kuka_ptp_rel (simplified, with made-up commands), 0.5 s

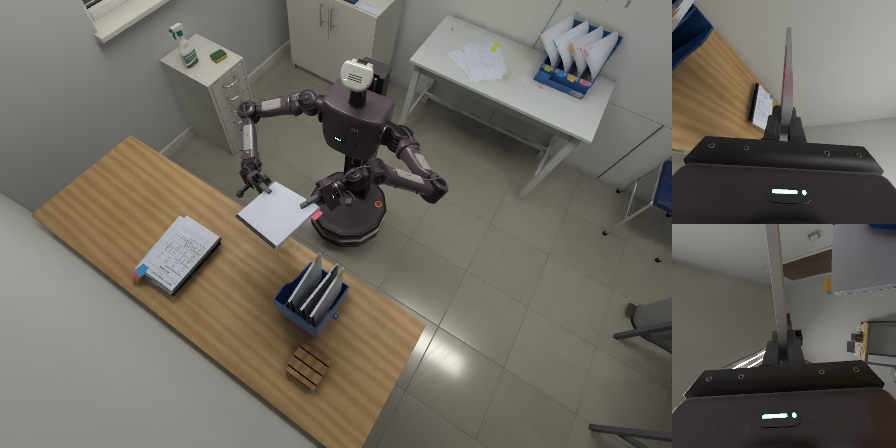R joints 61 63 -74 102 30 32 7, 583 -122 1105, 37 81 45, 6 46 -88, 9. L joints 99 50 -64 105 -49 -12 -6, 622 61 1204, 77 -58 -25, -6 -46 88, 9. Torso joints 594. Base. Camera 1116 398 2256, -41 -18 -89, -46 89 3

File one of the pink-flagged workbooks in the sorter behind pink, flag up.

R: GRIP(38.8)
L: PTP_REL {A1 0.01, A2 0.08, A3 0.01, A4 0.03, A5 -0.01, A6 0.05, A7 0.00}
L: GRIP(0.0)
